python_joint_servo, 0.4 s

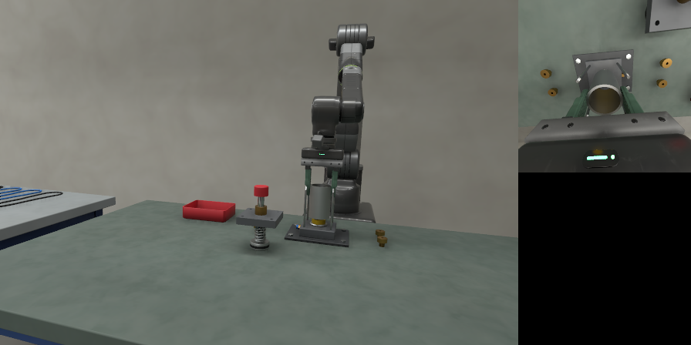R joints -3 18 107 0 55 2, 418 -45 129, 0 0 -100, 1 -100 0, 58. Torso joints 446. Base. Camera 1301 32 300, -95 -28 -14, -28 96 3
arm.servo_j([-0.057, 0.321, 1.861, -0.001, 0.961, 0.044])
arm.gripper.move(0.058)
torso.move(0.446)
base.move(0.000, 0.000, 0.000)

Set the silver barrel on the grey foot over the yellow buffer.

arm.servo_j([-0.056, 0.344, 1.878, 0.000, 0.920, 0.042])
arm.gripper.move(0.047)
